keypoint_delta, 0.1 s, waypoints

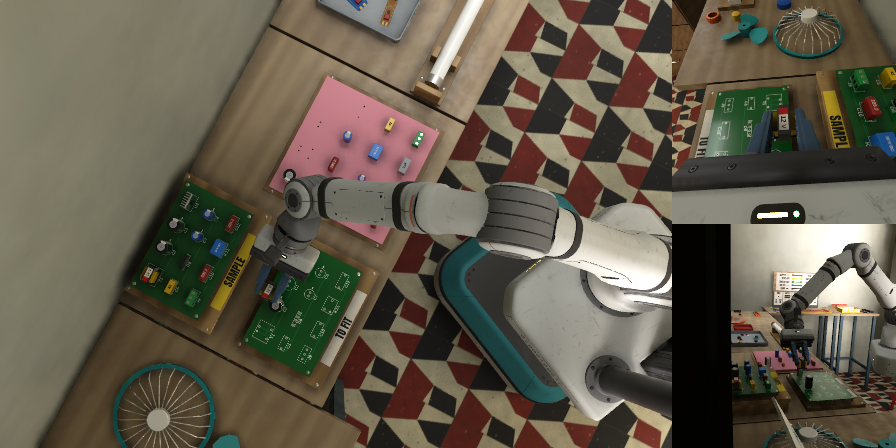R -130 1333 -3, -36 61 -71, -89 0 46, 25. Camera 1430, 0 100 9, 100 0 0

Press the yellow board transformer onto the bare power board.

R490509446479501512522501490
